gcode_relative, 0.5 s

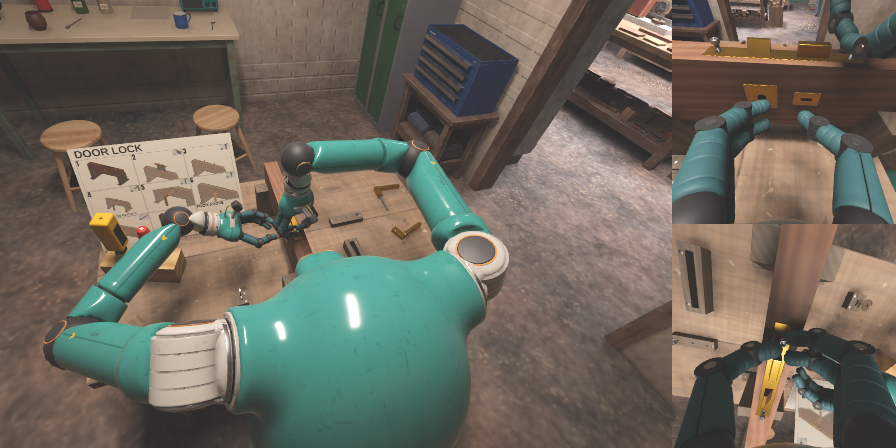R 344 0 199, -1 0 -100, -27 96 1, 1, tips 0 -10 130, 12 9 131, -12 7 130. L 410 57 149, -1 -91 -42, -100 1 0, 29, tips 0 24 145, 12 -23 146, -12 -23 146. Base. Camera -170 162 856, 58 -31 -75, -35 -93 11

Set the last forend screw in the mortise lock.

T1 G91 G1 X-0.2 Y0.5 Z-4.0 A0.0 B0.0 C0.0 S0.0
T2 G91 G1 X0.0 Y0.0 Z0.0 A0.0 B0.0 C0.0 S29.8
